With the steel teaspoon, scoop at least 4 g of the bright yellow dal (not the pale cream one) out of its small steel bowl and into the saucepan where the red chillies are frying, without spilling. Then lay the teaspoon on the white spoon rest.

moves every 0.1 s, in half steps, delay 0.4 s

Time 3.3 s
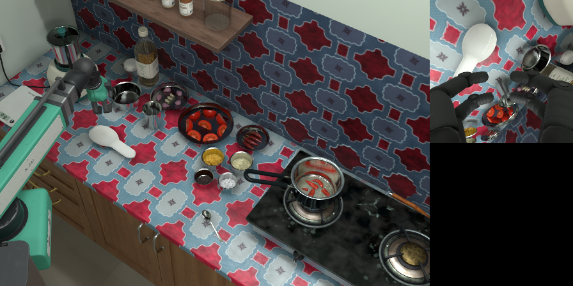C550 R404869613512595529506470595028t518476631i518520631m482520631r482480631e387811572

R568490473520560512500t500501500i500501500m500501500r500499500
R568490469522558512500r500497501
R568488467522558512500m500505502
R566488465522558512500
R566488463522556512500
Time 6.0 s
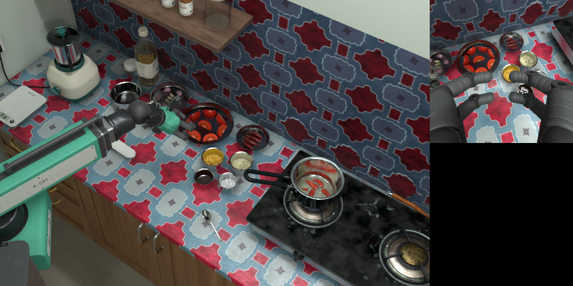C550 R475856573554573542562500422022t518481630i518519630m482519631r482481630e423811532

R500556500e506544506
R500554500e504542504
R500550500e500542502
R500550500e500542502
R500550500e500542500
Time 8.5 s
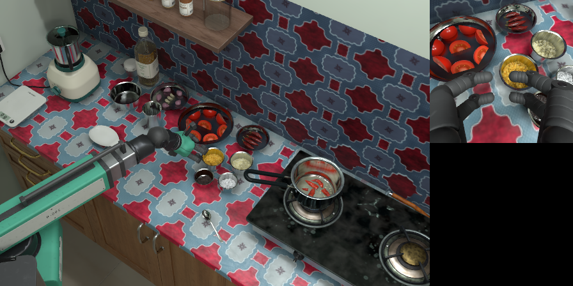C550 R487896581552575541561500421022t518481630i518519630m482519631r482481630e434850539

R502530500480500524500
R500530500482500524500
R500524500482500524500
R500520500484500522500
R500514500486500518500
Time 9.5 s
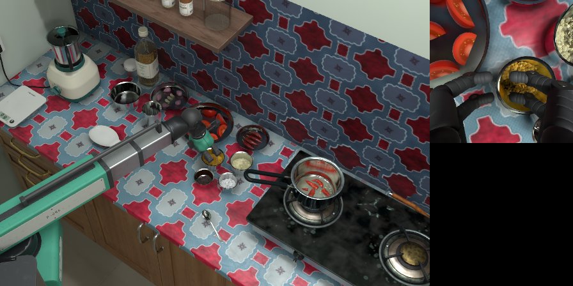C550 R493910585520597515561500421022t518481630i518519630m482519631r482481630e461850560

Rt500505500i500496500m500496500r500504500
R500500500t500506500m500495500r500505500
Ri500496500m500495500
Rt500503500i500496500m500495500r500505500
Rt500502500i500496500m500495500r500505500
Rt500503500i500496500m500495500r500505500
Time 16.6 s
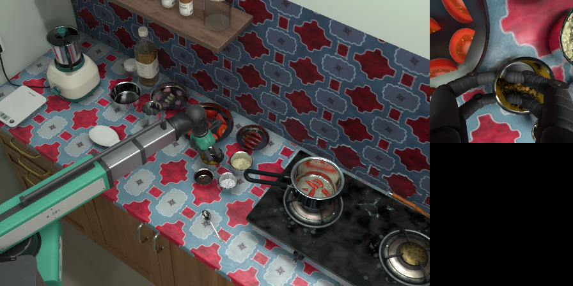C550 R493910585515598511561500421016t519483630i518515630m482516630r482485630e464850563

hold
hold
hold
hold
R500500502502500500500
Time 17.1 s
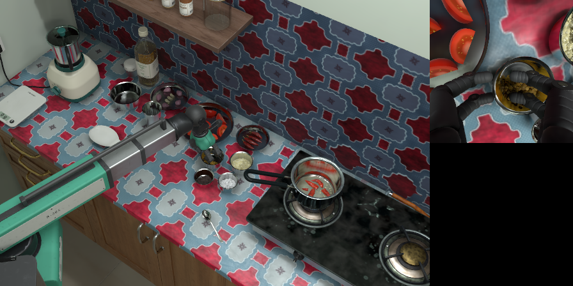C550 R493910585515598511561500421022t519481630i518519631m482520631r482481631e464850563

R498498504506500496500
R498496504508500490500
R498490502512500484500
R500484502516500480500
R500478500520500476500
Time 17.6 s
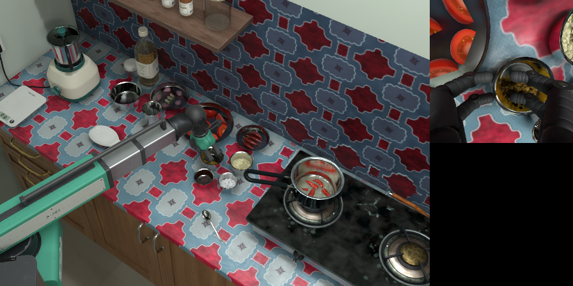C550 R493910586516598513561500421022t519481630i518519631m482520631r482481631e464850563

R500472500522500474500
R500466498522500472500
R502460492524504472500
R504460474526512476500
R506464452526522484500
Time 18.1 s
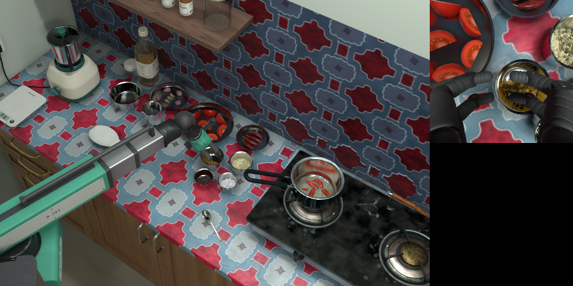C550 R494906587533591526561501421022t519481630i518519631m482520631r482481631e455850556

R509470426530534494500
R511478404532544504500t500502500i500499500
R513488394530548510500t500504499i500496498m500496498r500504498
R515498392528550516500t500502500i500498500m500497500r500502500
R517512390524552524500t500502499i500496498m500496498r500504498
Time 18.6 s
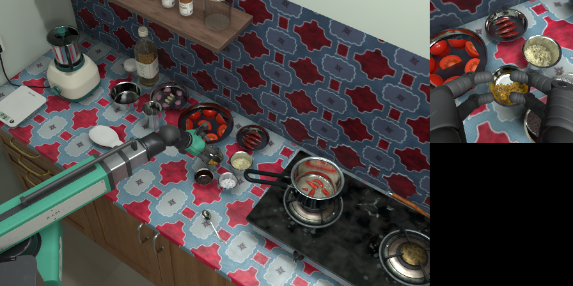C550 R495895579554574540551508414022t519481630i518519631m482520631r482481631e442850542

R517524392518552530500t500504498i500493497m500493497r500507497
R517530394514552532500t500499501i500500501m500500501r500500501
R515534392512552534500m500502502
R509534394512552536500
R505532398510554536500
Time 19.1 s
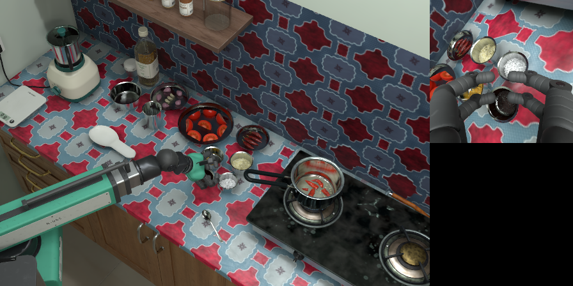C550 R500895549560573532503537407016t519484630i518516629m482516629r482484629e440850520

R503532408506550536500i500501500
R501532422504546540500
R501532440502540546500
R504526454500532548500
R504518466500526546500
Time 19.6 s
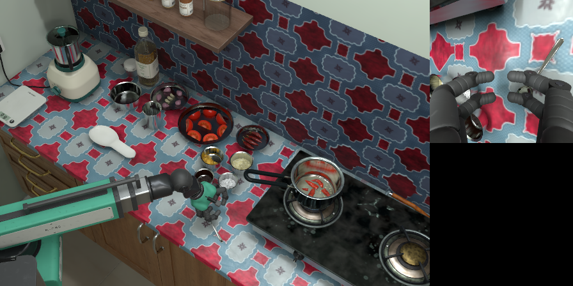C550 R502904519545588515446540426017t519483631i518516631m482516631r482483631e449850504

R502510476498522540500
R500504484498514530500
R500500490500508520500
hold
R500500500
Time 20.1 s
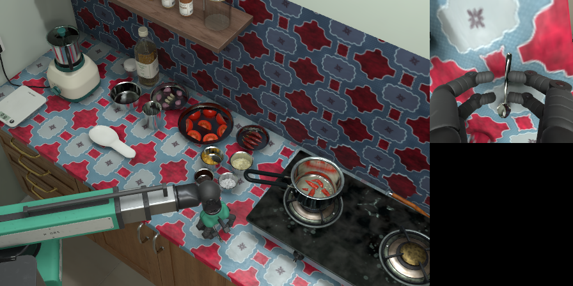C550 R502911504508599507414511450018t519483631i518517631m482517631r482483631e470850495

hold
hold
hold
hold
R500504500
R500516500e502516502
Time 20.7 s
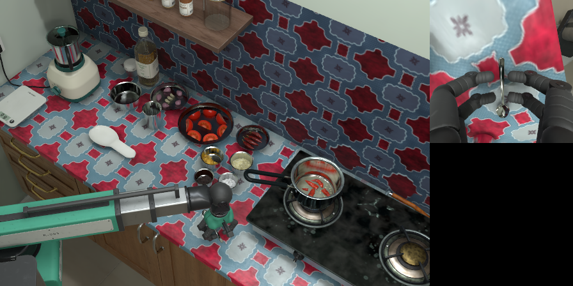C550 R501911502497600507411500455018t519483631i518517631m482517631r482483631e479850494

R500526500e502526502
R500524500e502524502
R500512500e502512502
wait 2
Rt500504500i500496500m500496500r500504500
Rt500505500i500495500m500495500r500505500
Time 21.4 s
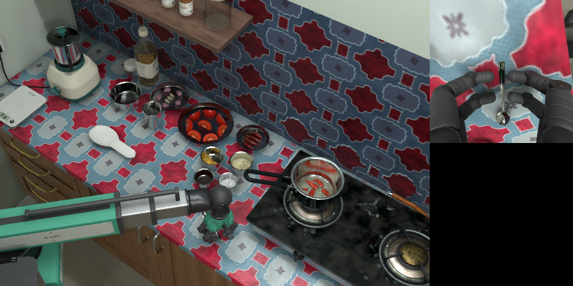C550 R501916502497600507411500455018t519483631i518517631m482517631r482483631e479854494

Rt500505500i500495500m500495500r500505500
Rt500504500i500495500m500495500r500505500
Rt500503500i500495500m500495500r500505500
Rt500503500i500495500m500495500r500505500
Rt500504500i500495500m500499500r500501500
Rt500500499i500498498m500498498r500502498
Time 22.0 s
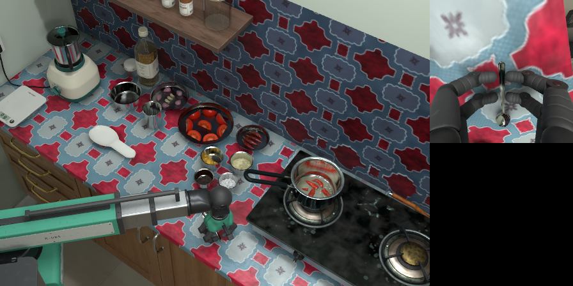C550 R501916502497600507411500455009t519488631i518513631m482513631r482487631e479855494

Rt500502497i500495496m500494496r500505496
Rr500506496
Ri500495497r500505497
Rm500496498r500505498
hold
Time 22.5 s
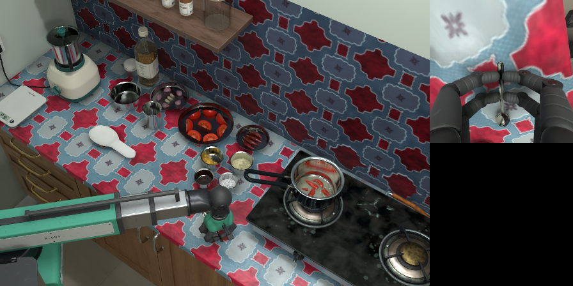C550 R501916502497600507411500455003t519490631i518509631m482510631r482490631e479855494

hold
R500496500
R500486500e502484502
R500470500e502470502
R500456500e502460500
R500446500e502456500
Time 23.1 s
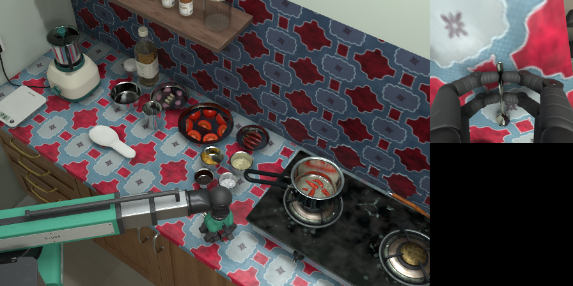C550 R501916502497600507411500455003t519490630i518509630m482509630r482491630e479855494

R500444500e502456500
R500444500e502458500
R500446500e502458500
R500446500e502458500
R500448500e502458500
